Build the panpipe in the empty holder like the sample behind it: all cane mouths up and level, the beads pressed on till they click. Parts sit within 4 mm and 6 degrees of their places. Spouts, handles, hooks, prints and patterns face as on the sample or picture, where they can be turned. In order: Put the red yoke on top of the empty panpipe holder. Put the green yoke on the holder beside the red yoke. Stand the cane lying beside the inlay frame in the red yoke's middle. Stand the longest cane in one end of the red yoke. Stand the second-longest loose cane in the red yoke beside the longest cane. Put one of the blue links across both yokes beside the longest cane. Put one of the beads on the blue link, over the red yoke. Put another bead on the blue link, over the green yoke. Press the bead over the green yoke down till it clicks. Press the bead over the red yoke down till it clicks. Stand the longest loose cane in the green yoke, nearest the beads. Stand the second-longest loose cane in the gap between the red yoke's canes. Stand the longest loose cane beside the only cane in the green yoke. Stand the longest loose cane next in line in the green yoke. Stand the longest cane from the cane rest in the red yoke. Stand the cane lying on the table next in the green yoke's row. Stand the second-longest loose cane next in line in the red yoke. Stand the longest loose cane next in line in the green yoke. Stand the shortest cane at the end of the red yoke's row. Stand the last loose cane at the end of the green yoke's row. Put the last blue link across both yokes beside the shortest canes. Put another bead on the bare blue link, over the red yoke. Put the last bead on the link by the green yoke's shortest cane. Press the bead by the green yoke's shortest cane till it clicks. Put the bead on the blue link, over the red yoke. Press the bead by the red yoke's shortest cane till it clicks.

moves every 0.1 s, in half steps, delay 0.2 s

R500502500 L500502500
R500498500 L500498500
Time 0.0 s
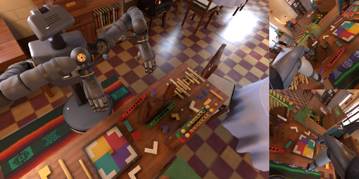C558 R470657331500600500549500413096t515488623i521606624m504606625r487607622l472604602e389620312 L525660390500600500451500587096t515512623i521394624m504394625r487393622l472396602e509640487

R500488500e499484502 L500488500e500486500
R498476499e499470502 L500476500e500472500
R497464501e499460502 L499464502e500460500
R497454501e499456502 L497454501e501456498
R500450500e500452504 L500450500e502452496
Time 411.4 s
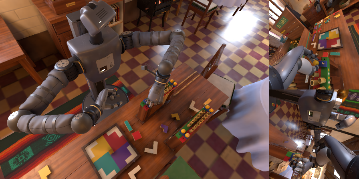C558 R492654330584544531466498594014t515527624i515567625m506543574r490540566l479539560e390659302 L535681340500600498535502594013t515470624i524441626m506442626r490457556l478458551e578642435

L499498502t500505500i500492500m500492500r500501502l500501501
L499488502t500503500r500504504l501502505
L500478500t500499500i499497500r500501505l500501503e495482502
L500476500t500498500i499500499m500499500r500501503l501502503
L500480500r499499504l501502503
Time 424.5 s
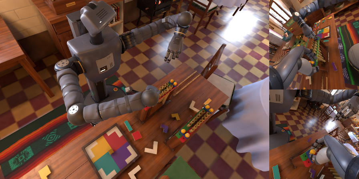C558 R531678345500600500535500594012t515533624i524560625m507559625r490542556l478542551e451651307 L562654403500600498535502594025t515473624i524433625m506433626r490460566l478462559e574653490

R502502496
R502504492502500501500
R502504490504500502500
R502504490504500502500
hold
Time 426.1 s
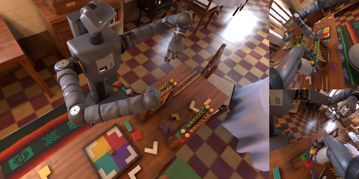C558 R531678344497600505535496594012t515533624i524560625m507559625r490543556l478542551e452652308 L562654403500600498535502594025t515473624i524433625m506433626r490460566l478462559e574653490

hold
hold
R498504499
R497506501
R499508502
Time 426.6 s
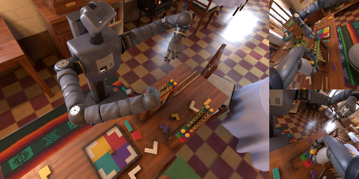C558 R531678345497600505535496594012t515533624i524560625m507559625r490543556l478542551e452652308 L562654403500600498535502594025t515473624i524433625m506433626r490460566l478462559e574653490

R499510502
R499512502
R500510500
R500506500
R500504500
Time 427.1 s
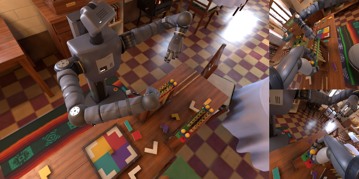C558 R531680345497600505535496594012t515533624i524560625m507559625r490543556l478542551e452653307 L562654403500600498535502594025t515473624i524433625m506433626r490460566l478462559e574653490

hold
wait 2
Rt500505498i500498499m500498499
Rt500501500i500499500m500499500
Rt500499500i500502500m500502500
Rt500497500i500503500m500503500
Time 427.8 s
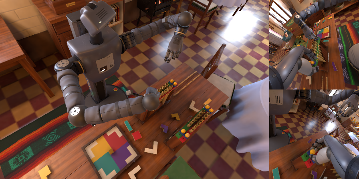C558 R531680345497600505535496594012t515532624i524560625m507559625r490543556l478542551e452653307 L562654403500600498535502594025t515473624i524433625m506433626r490460566l478462559e574653490

Rt500496500i500504500m500504500
Rt500496500i500504500m500504500
Ri500502500m500504500r500498504l500500502
Ri500501500m500503500r500499504l501498505
Rm500502500r500497504l500499503
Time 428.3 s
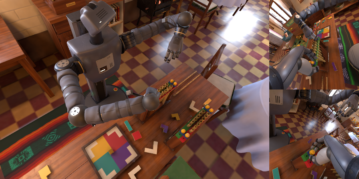C558 R531680345497600505535496594022t515527624i524565625m507564625r490543556l478542551e452653307 L562654403500600498535502594025t515473624i524433625m506433626r490460566l478462559e574653490

Ri500501500r500499505l501498505
Rr500499505
Rr500501503
R500494500r500500502l500500502
R500482500
